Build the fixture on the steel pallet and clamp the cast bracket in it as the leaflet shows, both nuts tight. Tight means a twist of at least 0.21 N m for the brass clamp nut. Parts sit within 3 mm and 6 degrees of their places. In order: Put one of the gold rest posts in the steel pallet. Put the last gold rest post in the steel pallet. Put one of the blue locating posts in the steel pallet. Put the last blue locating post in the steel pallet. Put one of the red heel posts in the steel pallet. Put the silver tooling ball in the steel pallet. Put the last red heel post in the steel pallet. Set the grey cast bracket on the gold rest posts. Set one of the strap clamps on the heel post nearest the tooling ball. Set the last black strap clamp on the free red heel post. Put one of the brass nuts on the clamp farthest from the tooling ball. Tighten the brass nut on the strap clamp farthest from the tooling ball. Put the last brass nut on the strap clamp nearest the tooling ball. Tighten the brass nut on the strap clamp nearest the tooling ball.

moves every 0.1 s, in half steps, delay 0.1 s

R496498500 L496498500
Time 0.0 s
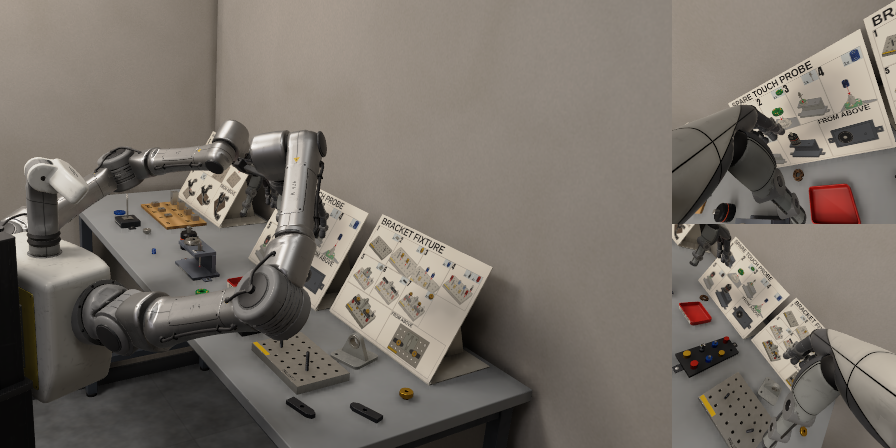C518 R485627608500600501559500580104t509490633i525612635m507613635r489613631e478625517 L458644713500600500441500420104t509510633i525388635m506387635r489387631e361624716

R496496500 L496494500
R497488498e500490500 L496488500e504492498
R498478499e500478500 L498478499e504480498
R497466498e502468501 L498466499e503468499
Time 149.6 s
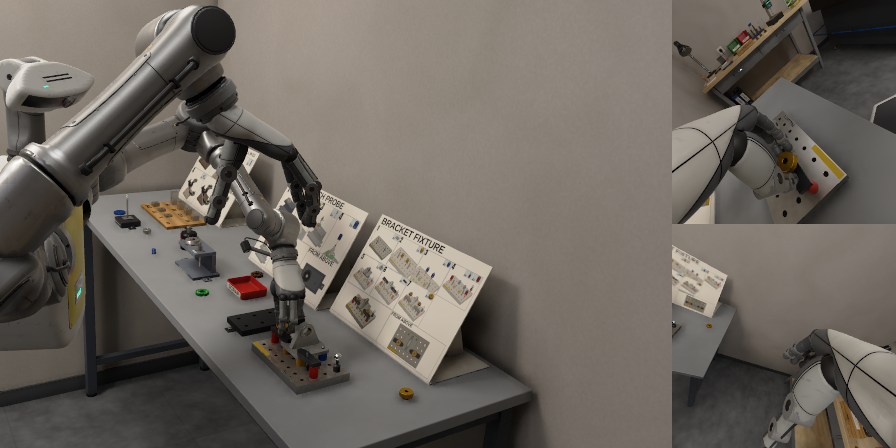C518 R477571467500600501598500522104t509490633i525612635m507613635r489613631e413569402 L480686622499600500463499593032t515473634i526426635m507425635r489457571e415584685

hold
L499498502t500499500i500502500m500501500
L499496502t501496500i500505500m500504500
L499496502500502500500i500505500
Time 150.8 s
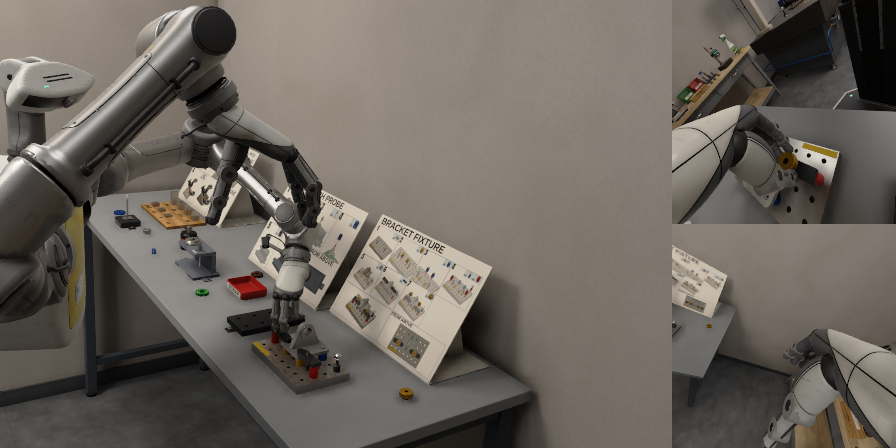C518 R477571467500600501598500522104t509490633i525612635m507613635r489613631e413569402 L481686622501600500523500597022t516468634i526430636m507430635r489457568e421596683

L496498500502614501500t501485495m500507497r500500497e581520431
L496498500502614501500t501485496r500499497
L497498501503614499500t501484496m500505498r500499497e563508435
L496498502504614500500t501484495r500499497
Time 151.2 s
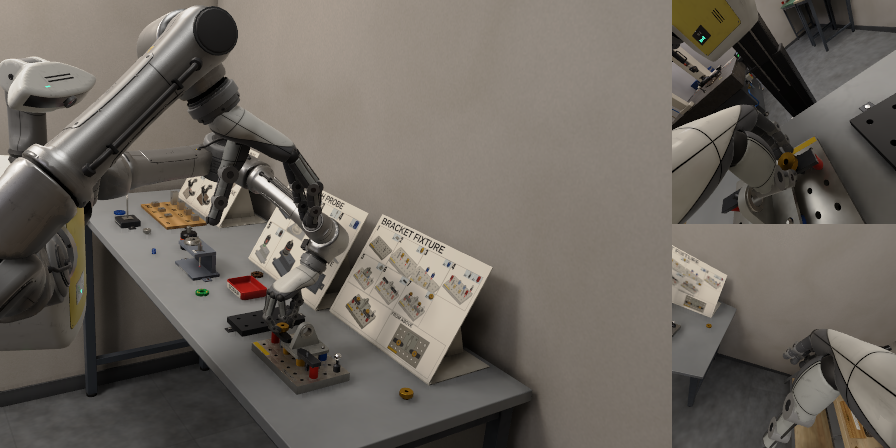C518 R477571467500600501597500522104t509490633i525612635m507613635r489613631e413569402 L481686622500600498591501541022t515469634i526431635m506431634r489456564e438601668

L496498502504614500500t501484495r500499497e545498445
L496498502503614499500t501484495
L496498502503612499500t501483495r500499499e522490469
L496498502503596499500t501484495r500498499
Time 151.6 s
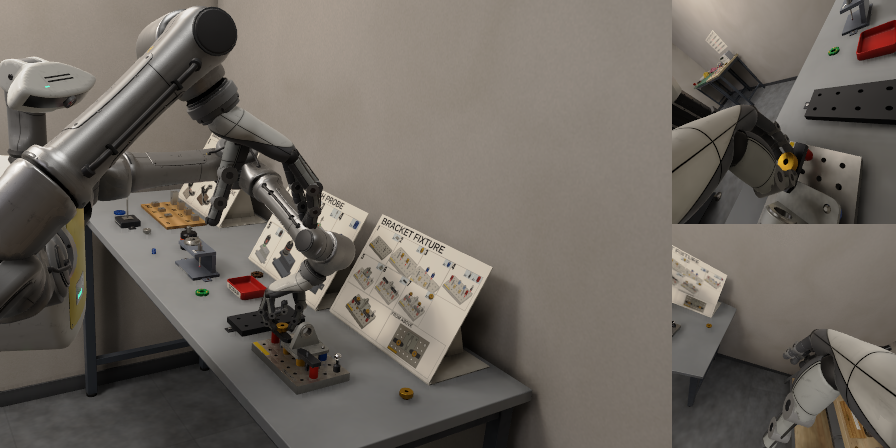C518 R477571467500600501598500522104t509490633i525612635m507613635r489613631e413569402 L481686622499600498596500472022t515469634i526431635m506431634r489455561e444601662

L496498502503576499500t501484495
L496498502503542499500t501484495
L496498502503516499500t501483495m500504499
Lt501483495
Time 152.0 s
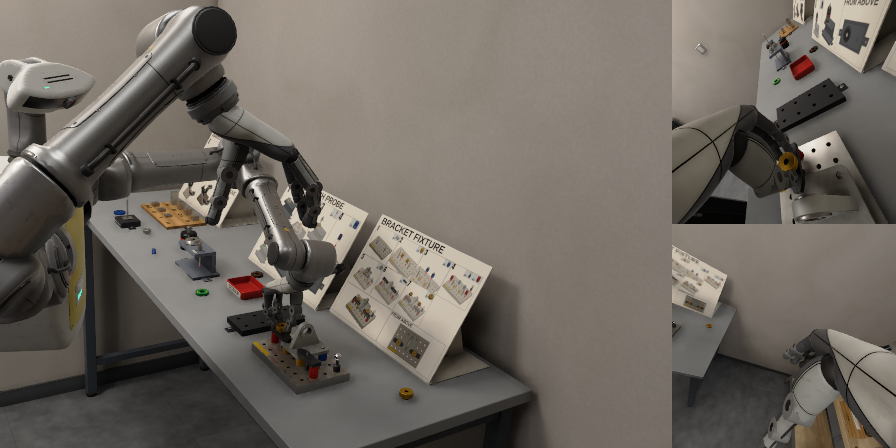C518 R477571467500600501598500522104t509490633i525612635m507613635r489613631e413569402 L481686622499600500568501427022t515469634i526431635m506431634r489453560e445599660

Lt501483495
Lt501487497i499506499m500503499
Lt500496499i500502499m500501499
L495498504499498497500t500501500i500499500m500499500
L495498504499490497500
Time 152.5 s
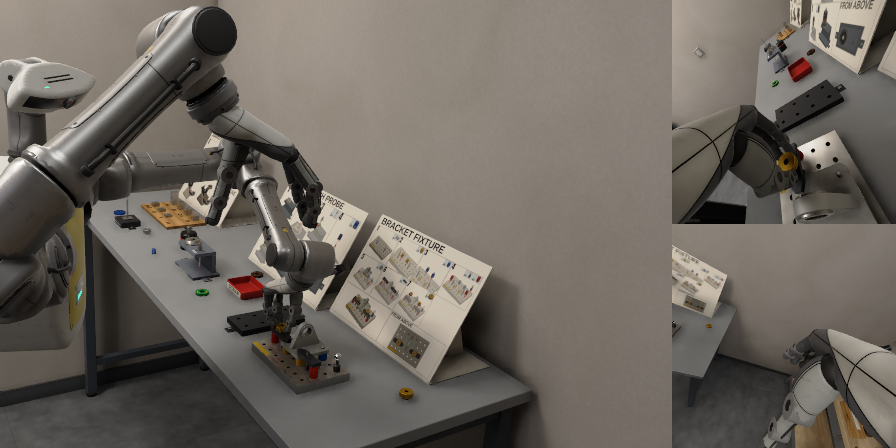C518 R477571467500600501598500522104t509490633i525612635m507613635r489613631e413569402 L480686622499600500567501426023t515470634i526431635m506431635r489453560e445599660

L496498502500474500500i500499500m500499500
L499498502500440500500t500499500i500498500m500498500
L499500502500408500500t500501500i500497500m500497500e498508503
L498500503500390500500
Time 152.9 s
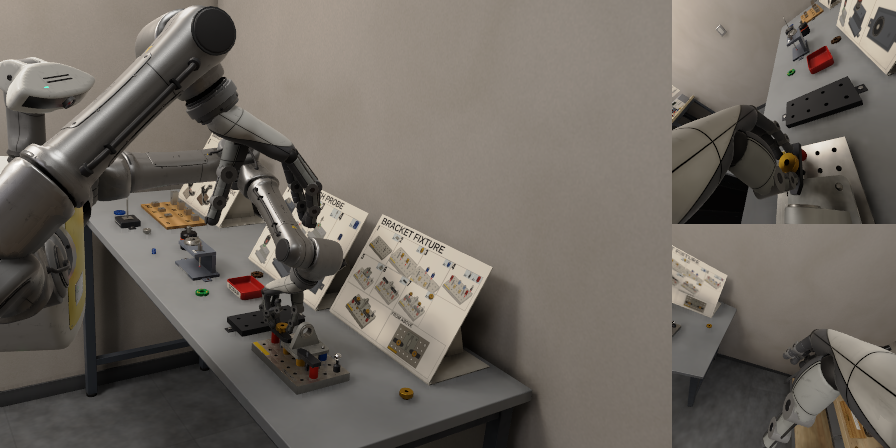C518 R477571467500600501597500522104t509490633i525612635m507613635r489613631e413569402 L480686622499600500586500449027t515472634i526429635m506429635r489453560e445600660

L498498503500386500500t500500499
L498498503498384499500i500499500m500499500r500502503e470506540
L498498503498384499500i500499500r500502505
L496498502498386499500t500500501r500502505e450492554
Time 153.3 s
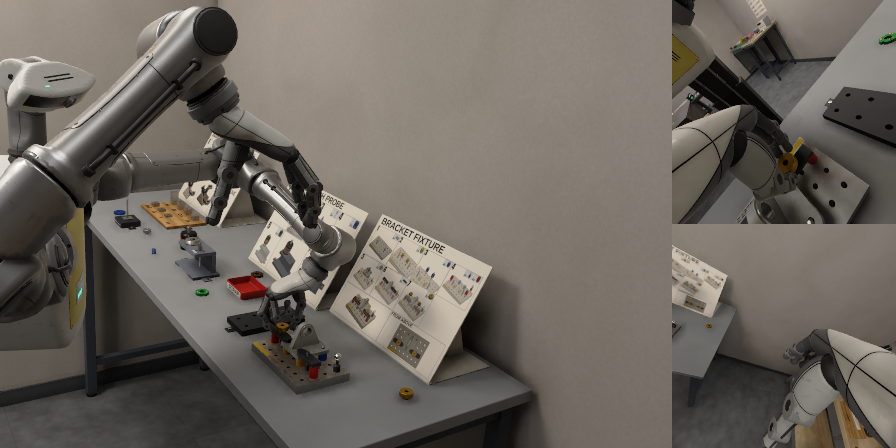C518 R477571467500600501597500522104t509490633i525612635m507613635r489613631e413569402 L480686622500600500596500528030t515473633i526427635m506427635r489454562e440601666

L496498502498386499500m500499501r500501505
L499496502498386499500i500499500r500501504e433484560
L498498503498384499500r500501504
L496498502498384499500r500501503e425468554
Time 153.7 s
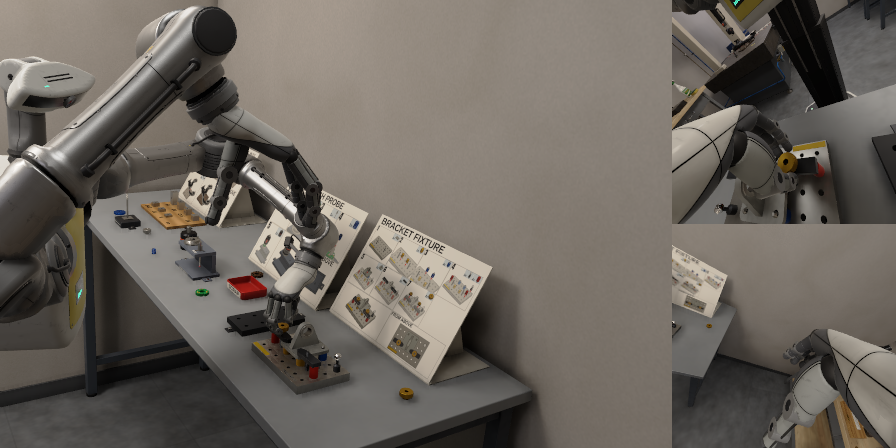C518 R477571467500600501597500522104t509490633i525612635m507613635r489613631e413569402 L481686622500600501546500589031t515473634i526426635m506425635r489456568e429599678

L496498502497388498500
L497496501498404496500r500500501e447450527
L497496501498424496500r500500501
L497496498498456496500e488462500
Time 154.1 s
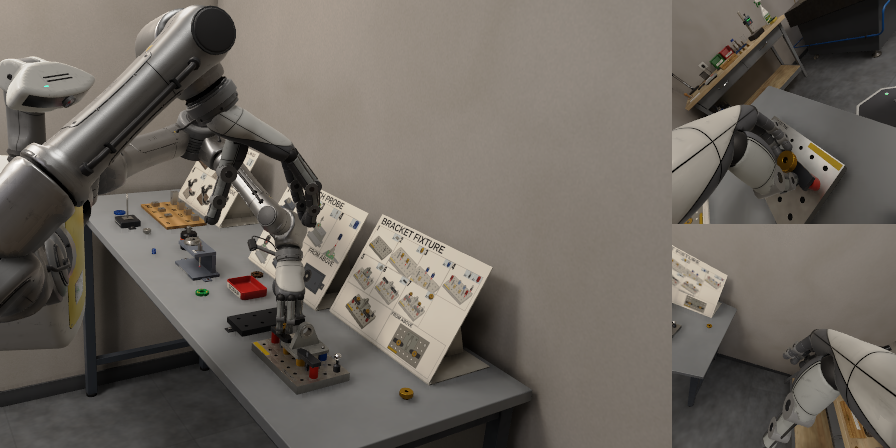C518 R477570467500600501598500522104t509490633i525612635m507613635r489613631e413569402 L480686623499600501474499597031t515473634i526426635m506425636r489457571e415590686

hold
hold
hold
Lt500498500i500501500m500502500
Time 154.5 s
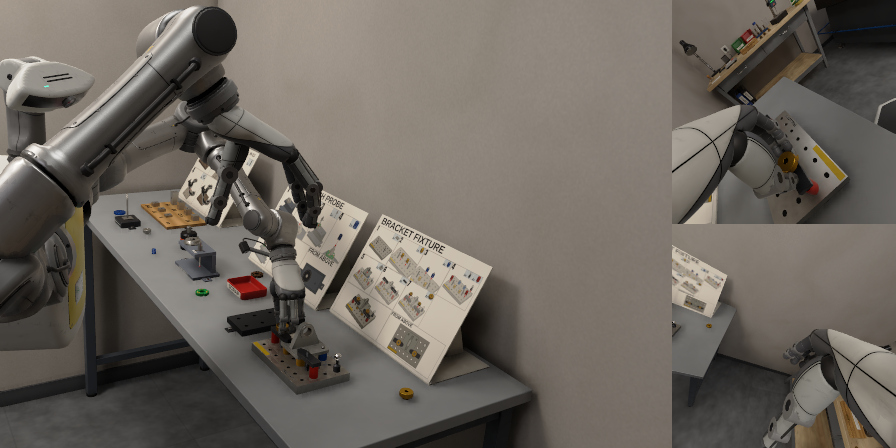C518 R477571467500600501597500522104t509490633i525612635m507613635r489613631e413569402 L480686622500600500462500593031t515473634i526426635m506425636r489457571e413585686

L498498499500502500500t501494500i500504500m500505500
Lm500505500
L497498501500504500500t501495500i500504500m500506500
L497500501501512498500t500500499i499502500m500501499
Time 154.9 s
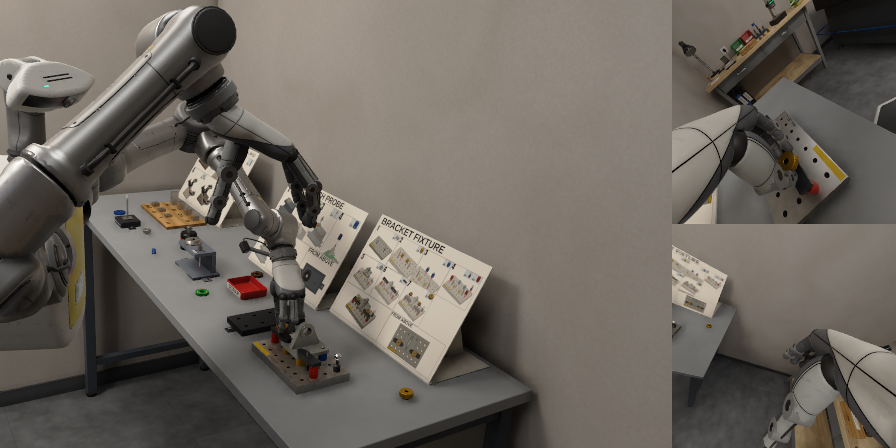C518 R477571467500600501597500522104t509490633i525612635m507613635r489613631e413569402 L480686622500600500464500593024t515470635i526429635m506429636r489457571e413586686

L497500501502528501500t501493498i499502499m500504498r500500499
L497500501502562501500t501486496i499505498m500507497r500500497e526544492
L497500501500592500500t502481495i499508498m500509497
L497498501499610502500t501483495r500500497e566556462
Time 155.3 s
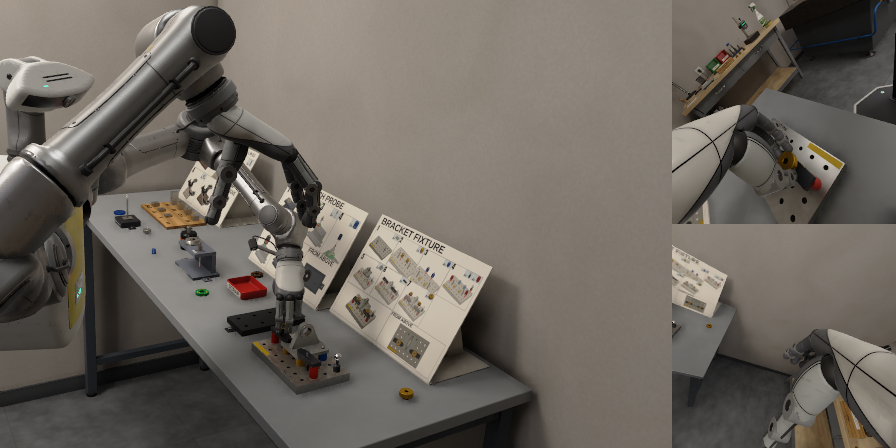C518 R477571467500600501598500522104t509490633i525612635m507613635r489613631e413569402 L480686622501600501503499600022t516468634i526429635m506430635r489457569e418594685

L498498499499614502500t501483495r500500497e577542447
L497498498501614503500t501484495r500500497
L496498500502612501500t501484495r500500497e577520434
L496498500502614501500t501483495r500499497
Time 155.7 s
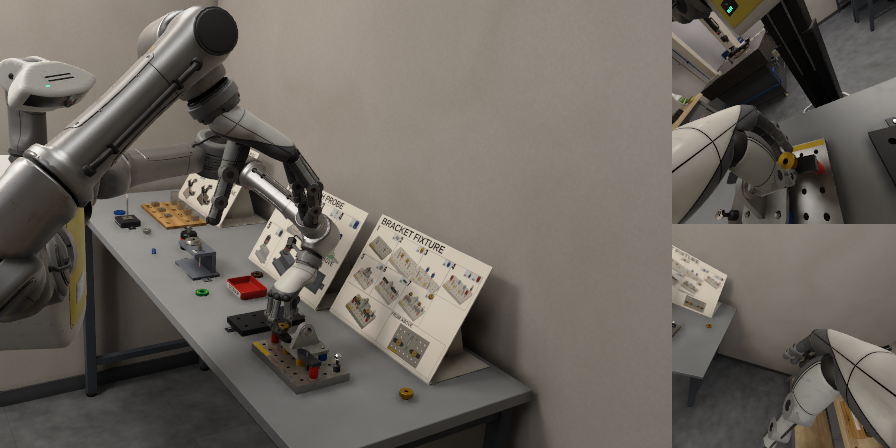C518 R477571467500600501597500522104t509490633i525612635m507613635r489613631e413569402 L481686622501600499568500574022t515468634i526430635m506430635r489457566e429600678

L496498500503614499500t501483495i499506498r500499497e563506435
L495500501504614500500t501482495r500499497
L495498501504614500500t501482495r500499498e542496448
L496498502504614500500t501482495m500507497
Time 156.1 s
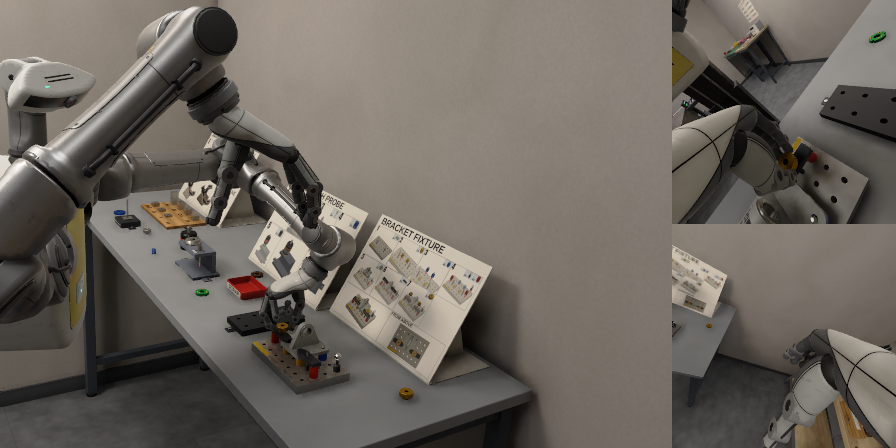C518 R477571467500600501598500522104t509490633i525612635m507613635r489613631e413569402 L481686622500600498600500501022t515469634i526431635m506431635r489456562e440601666

L496498502503610499500t501482495i499505499r500498499
L496498502503596499500t501482495e513492482
L496498502503574499500t501482494
L496498502503542499500t501482494
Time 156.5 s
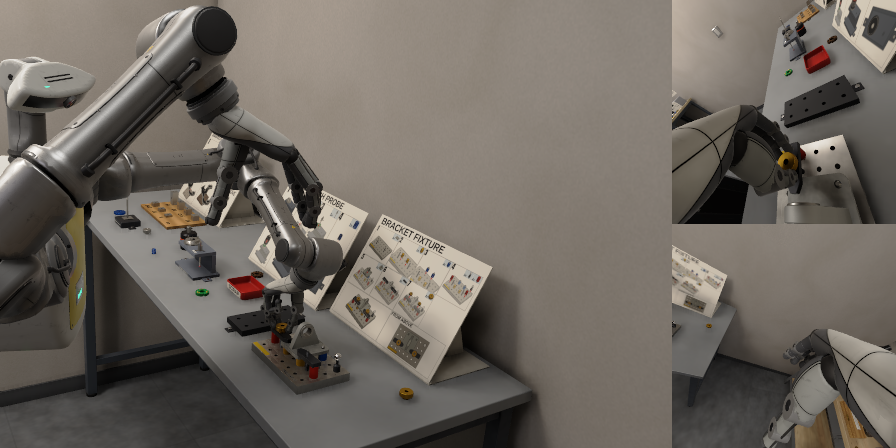C518 R477571467500600501597500522104t509490633i525612635m507613635r489613631e413569402 L481686622499600499576500435022t515469634i525431635m506431635r489453560e445600661

L496498502501516498500t501482495
Lt501482495
L495498504t501482495
Lt500486497i499504499m500505498
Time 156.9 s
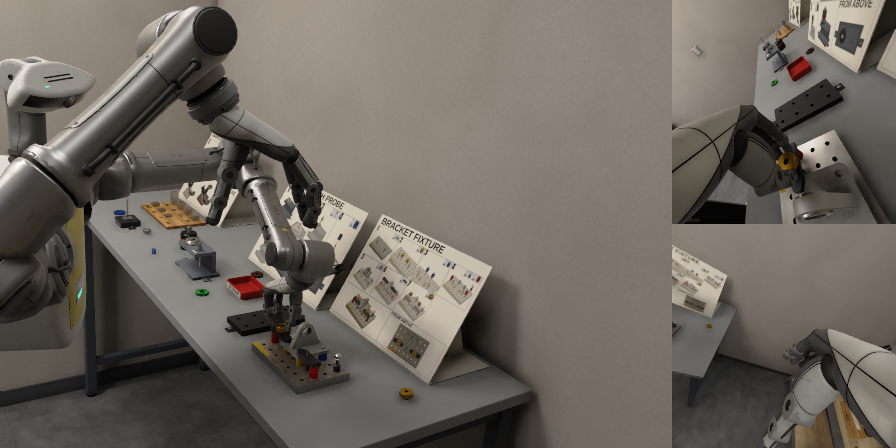C518 R477571467500600501598500522104t509490633i525612635m507613635r489613631e413569402 L481686622499600499567500426022t515469634i525431635m506431635r489453560e445600660

Lt500495499i500501500m500502500
L496498502501496498500t500500499i500499500m500499500
L496498502501488498500t500500499
L496500502500476500500t500500499i500499500m500499500
L498500503500442500500i500498500m500499500
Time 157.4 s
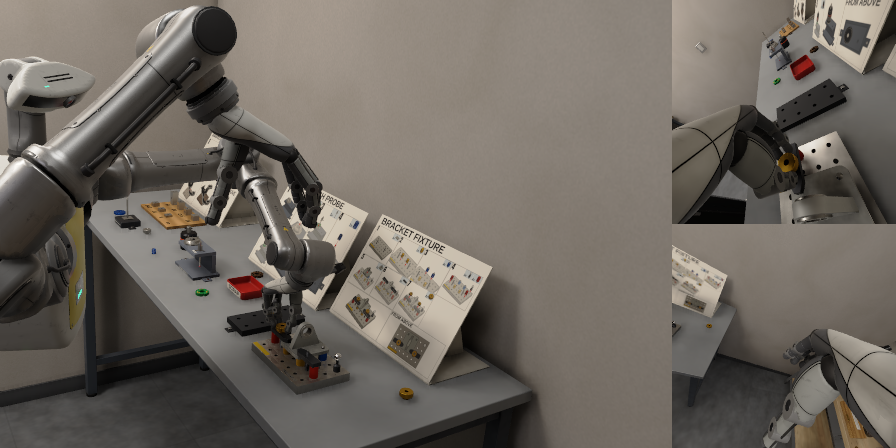C518 R477571467500600501597500522104t509490633i525612635m507613635r489613631e413569402 L480686622500600500573500432026t515472634i526429635m506430635r489453560e445600660

L498498503500408500500t500501500i500497500m500496500e497508505
L498498503500388500500t500502500
L498498503500384500500
L498500503500384500500t500501500m500499500r500501502e472506537
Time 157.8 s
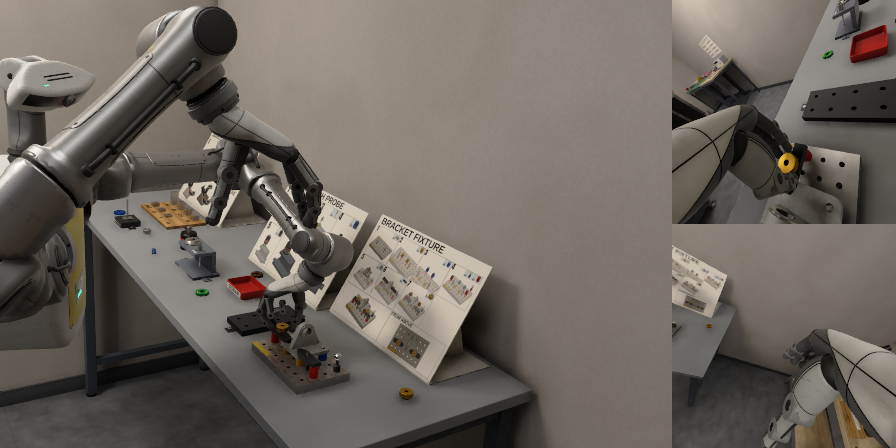C518 R477571467500600501597500522104t509490633i525612635m507613635r489613631e413569402 L480686622500600500599500487030t515473634i526427635m506427635r489453560e443601662

L498498503498386499500m500499500r500502503
L496498502498386499500i500499500r500501506e450492554
L496498502498386499500r500501506
L499496502498384499500r500501506e433482560
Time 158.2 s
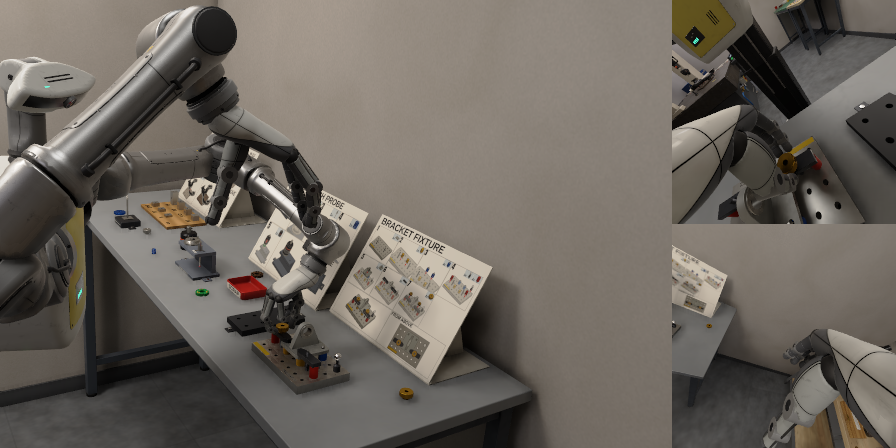C518 R477571467500600501597500522104t509490633i525612635m507613635r489613631e413569402 L480686622500600501578500563032t515474634i526426635m506425635r489455565e435601672

L498498503498384499500r500501504
L498498503498384499500r500501503e425468554
L496498502498388496500
L496496502498404496500e447450527
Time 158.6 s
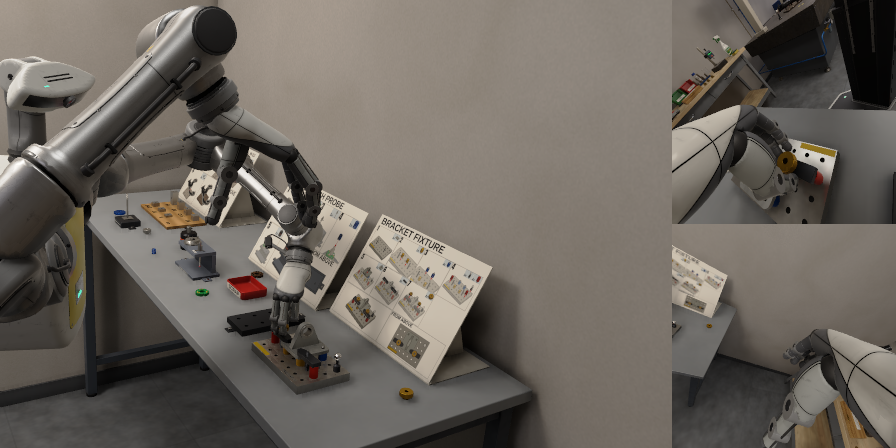C518 R477571467500600501597500522104t509490633i525612635m507613635r489613631e413569402 L481687622499600501497498600032t515474634i526426635m506425635r489457571e418593685

L496496500498424496500
L497496498498456496500
hold
L498500499498498499500
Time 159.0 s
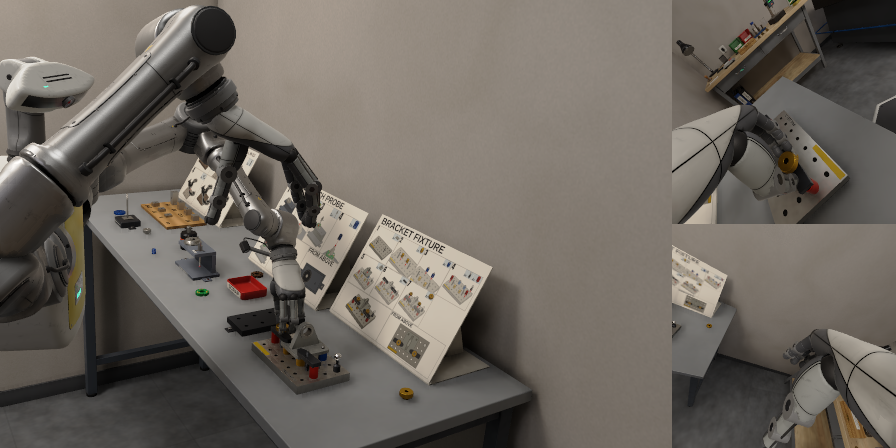C518 R477571467500600501598500522104t509490633i525612635m507613635r489613631e413569402 L480686622500600500462500593032t515474634i526425635m506425635r489457571e413586686

L497500501
hold
Lt500499500i500501500m500502500
Lt501496500i500504500m500505500
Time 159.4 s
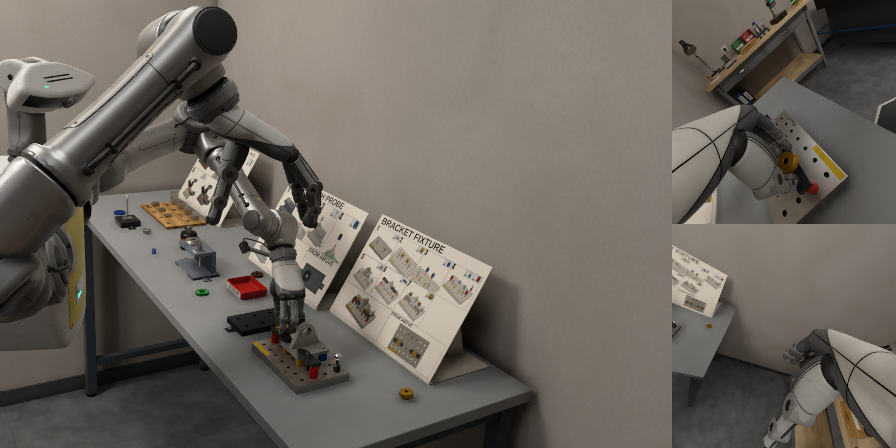C518 R477571467500600501597500522104t509490633i525612635m507613635r489613631e413569402 L480686622500600500462500593032t515474634i526425635m506425635r489457571e413586687

Li500504500
L497500501500502500500t501496500i500504500m500505500
L497500501500504500500t500497500i500500501m500500499
L497500501500512500500i500502500m500503499
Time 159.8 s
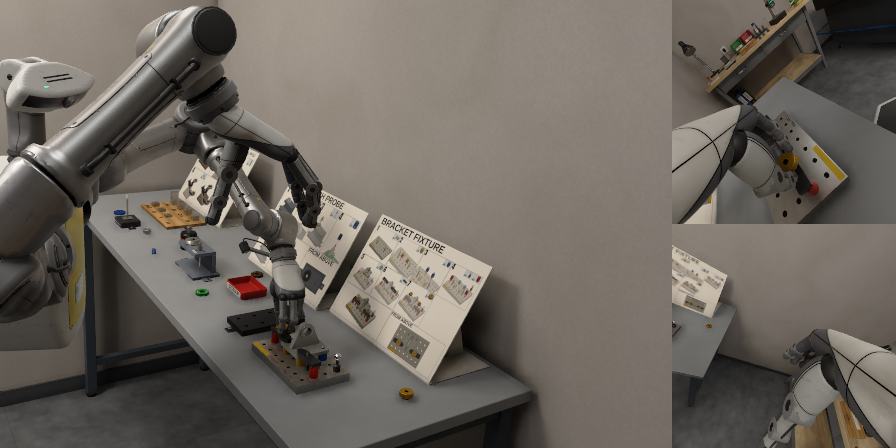C518 R477571467500600501597500522104t509490633i525612635m507613635r489613631e413569402 L480686622500600500464500593025t515470634i526429636m506429636r489457571e413587687

L498500503500528500500t500491498i499505499m500506498r500500498
L499500502502562501500t501485496i499509497m500509497r500500497e526546492
L497500501500594500500t501486496r500500497e552550474
L497498501500610500500t501485496i499510497m500511497r500500497
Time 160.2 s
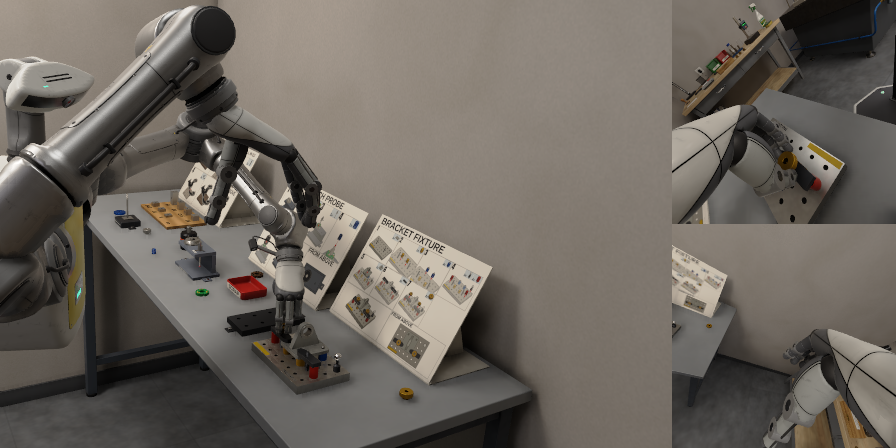C518 R477571467500600501598500522104t509490633i525612635m507613635r489613631e413569402 L480686622501600500503500600022t516468634i526430635m506430635r489457568e418594685

L497498501499612502500t501485496m500510497r500500497
L496498500501614503500t501485496r500500497e580532438
L496498500502614501500t501485496r500499497
L497498501502614501500t501484495r500499497e572514431
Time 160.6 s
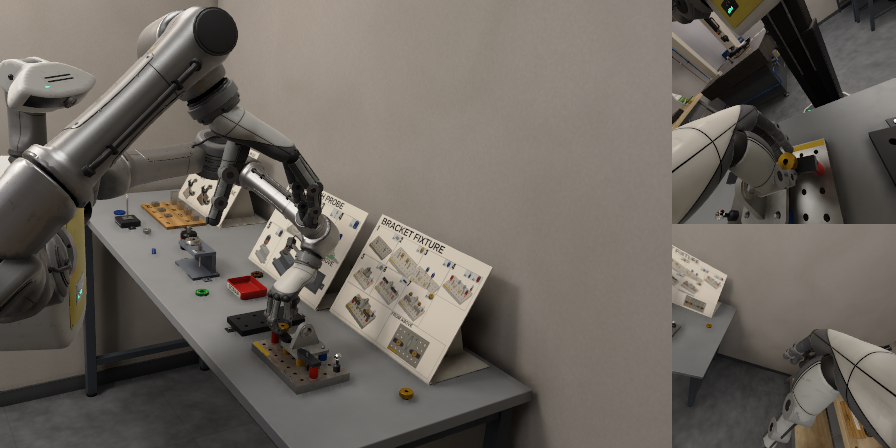C518 R477571467500600501598500522104t509490633i525612635m507613635r489613631e413569402 L480686622501600499568500574021t515469634i526431635m506431636r489457565e429600678

L496498502503612502500t501483495i498507498r500499497
L496498502504614500500t501483495m500508497e556502440
L496498502503614499500t501483495r500499498
L496498502503614499500t501483495i499507498e533494459
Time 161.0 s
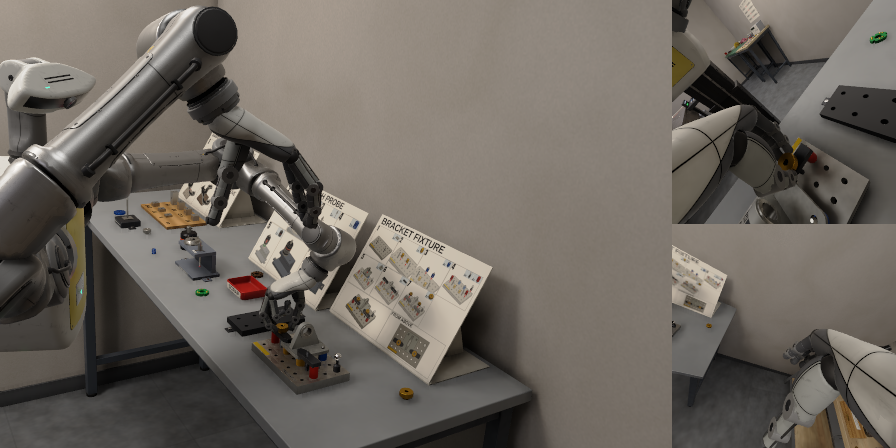C518 R477571467500600501597500522104t509490633i525612635m507613635r489613631e413569402 L481686622500600498600500501022t515469634i525431635m506432635r489455562e440602666

L496498502503610499500t501483495r500498499
L496498502503596499500t501483495
L495498501503574499500t501483495
L496498502503542499500t501483495m500507497
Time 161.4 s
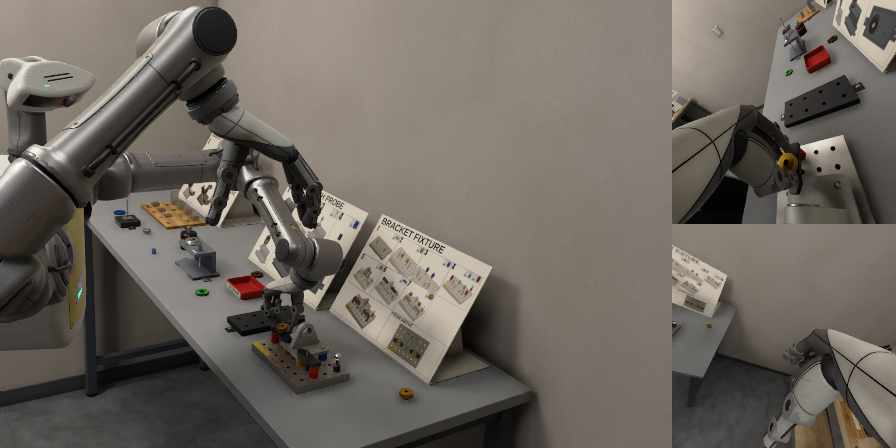C518 R477571467500600501597500522104t509490633i525612635m507613635r489613631e413569402 L480686622499600499572500431022t515470634i525432635m506432635r489453560e445601661

L496498502501516498500t501483495
Lt501482495
Lt501482495
Lt501487497i499505499m500505498
Lt500496499i500502499m500502499
L496498502501498498500t500501500i500499500m500499500
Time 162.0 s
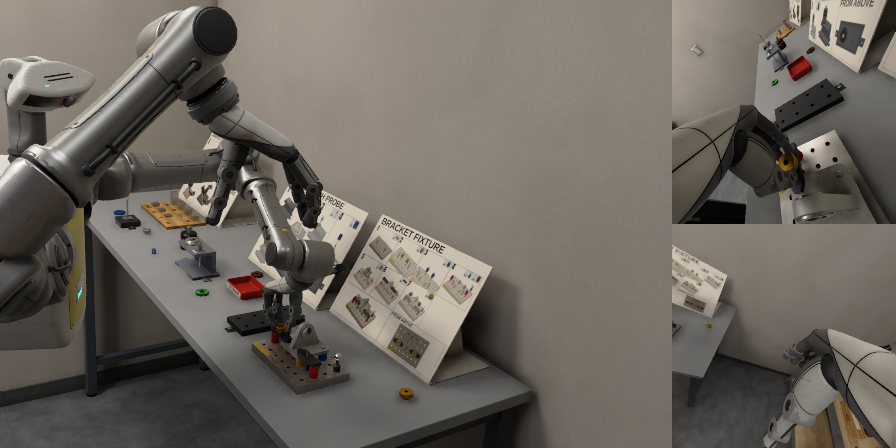C518 R477571467500600501597500522104t509490633i525612635m507613635r489613631e413569402 L480686622499600499567500426022t515470634i526431635m506432635r489453560e445601661

L496498502501490498500
L496498502500476500500i500499500m500499500e503496495
L497500501500444500500t500500499i500499500m500499500
L499498502500412500500t500502500i500497500m500497500
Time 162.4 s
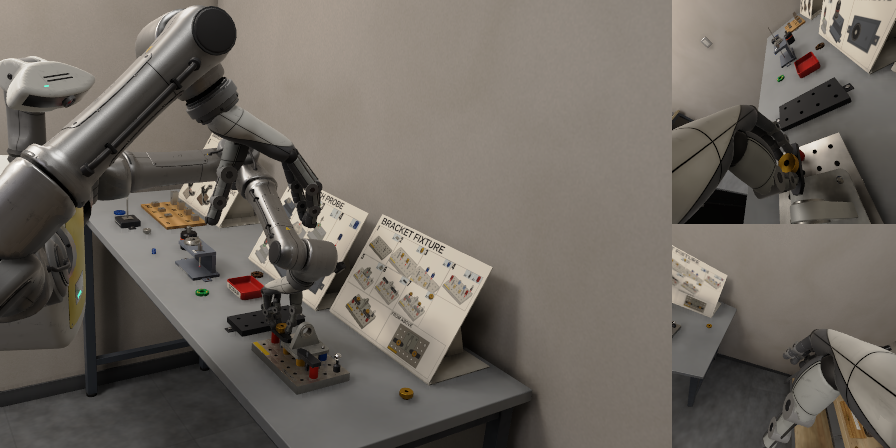C518 R477571467500600501597500522104t509490633i525612635m507613635r489613631e413569402 L480686622500600500581500441026t515473634i526430635m506430635r489453560e445601661

L498498503500396500500t500502500i500497500m500497500e492508514
L498500503500392500500
L499498502500394500500t500499500i500498500m500497500r500502505
L498498503498392499500t500499500e465504544
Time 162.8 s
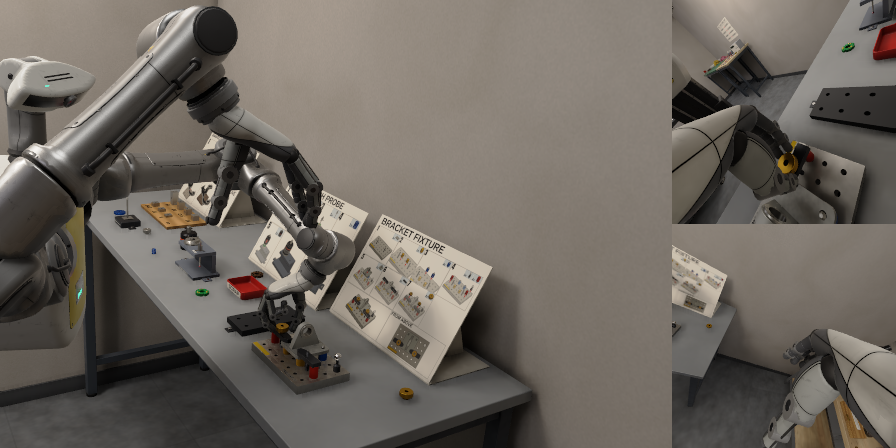C518 R477571467500600501597500522104t509490633i525612635m507613635r489613631e413569402 L480686622500600500599500512031t515474634i526427635m506427635r489454561e441602665

L496498502498392499500r500501506
L496498502498392499500r500501506e450492554
L498496503498394499500r500501505
L498498503498392499500e432484558
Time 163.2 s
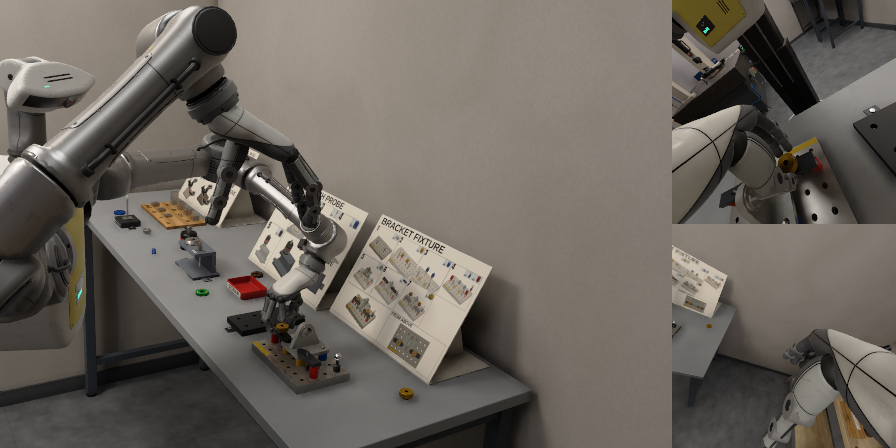C518 R477571467500600501597500522104t509490633i525612635m507613635r489613631e413569402 L480686622500600501570499571031t515473634i526426635m506425635r489456569e433601673

L497498501497392498500r500501502
L499498502498394496500e431470548
L496496502498410496500
L497496501497430498500e460464521
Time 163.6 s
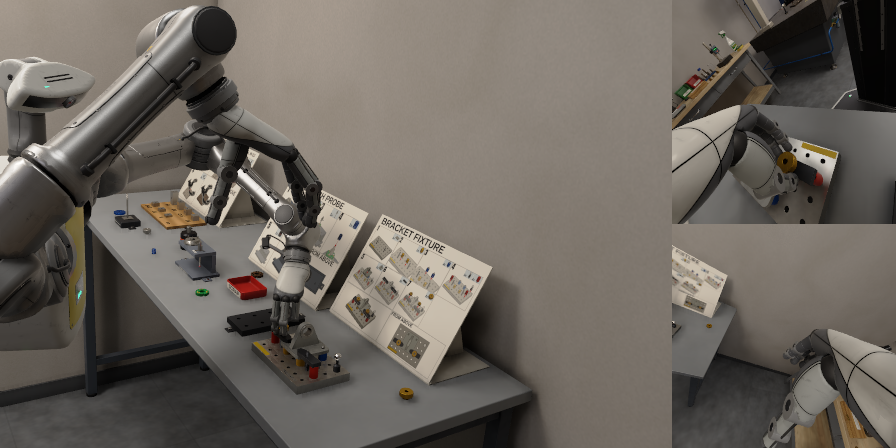C518 R477571467500600501598500522104t509490633i525612635m507613635r489613631e413569402 L480686622500600501496499600031t515473634i526426635m506425635r489457571e417594686

L497496498497460498500
L498498499
hold
hold
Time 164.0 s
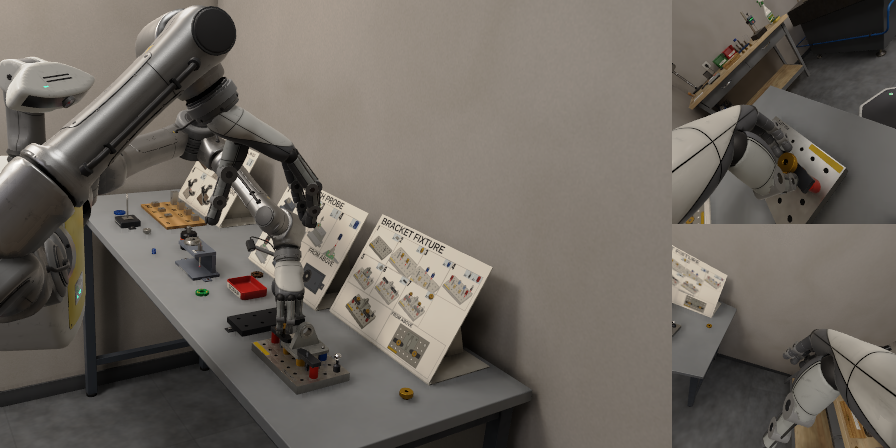C518 R477571467500600501598500522104t509490633i525612635m507613635r489613631e413569402 L480686622500600500479500598031t515473634i526426635m506425635r489457571e414591687

hold
hold
Lt501497500i500503500m500504500
Lt501495500i500504500m500505500
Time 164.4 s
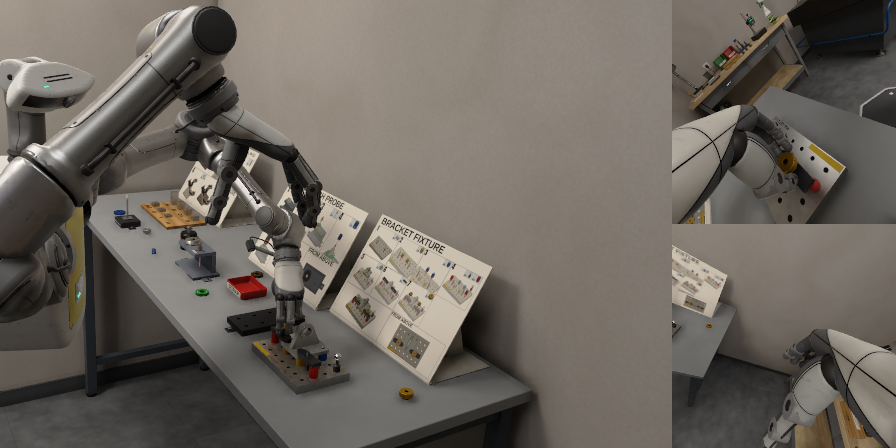C518 R477571467500600501597500522104t509490633i525612635m507613635r489613631e413569402 L480686622500600500479500598030t515473634i526426635m506426635r489457571e414591687

Li500504500m500505500
L499498502502504501500t501496500i500504500m500502500
L497498501500514500500t500499500i499500500
L497500501500528500500t500494498i499503499m500504498r500499499
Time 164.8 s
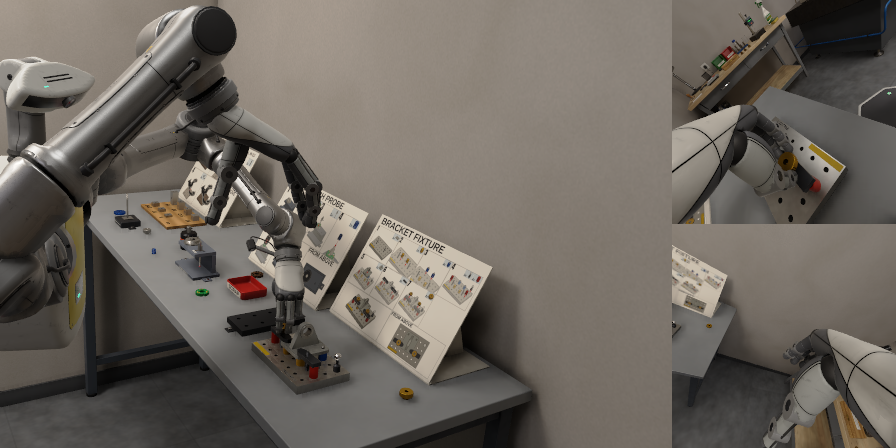C518 R477571467500600501598500522104t509490633i525612635m507613635r489613631e413569402 L480686622500600500483500599024t515470635i526429636m506429636r489457571e415592687

L499500502500558500500t501487496i499506498m500507497r500500497
L499500502502586501500t501483495i499508497m500509496r500500497e559538465
L497500501499602502500t501485496i499508498r500500497
L498498499501606503500t501485496m500509497r500500497e575528442
